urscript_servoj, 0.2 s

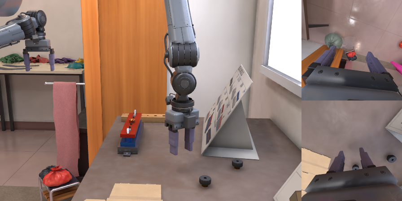R joints 1 97 -107 95 16 2 -122, -47 -625 75, 0 0 -100, 50 -87 0, 47. L joints 26 -13 -43 86 21 -115 24, 457 -76 249, 0 0 -100, 0 100 0, 94. Torso joints 560. Base. Camera -973 -479 466, 97 -5 -25, -5 -100 0
servoj([0.0185, 1.6898, -1.8656, 1.6659, 0.2733, 0.0288, -2.1240]) # right
rq_move(127) # right
servoj([0.4579, -0.2239, -0.7461, 1.4991, 0.3720, -2.0096, 0.4208]) # left
rq_move(0) # left
set_torso([0.560])
set_base([0.000, 0.000, 0.0000])

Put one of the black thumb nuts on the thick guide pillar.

servoj([-0.0552, 1.6085, -1.9495, 1.5144, 0.4343, 0.0909, -2.1744]) # right
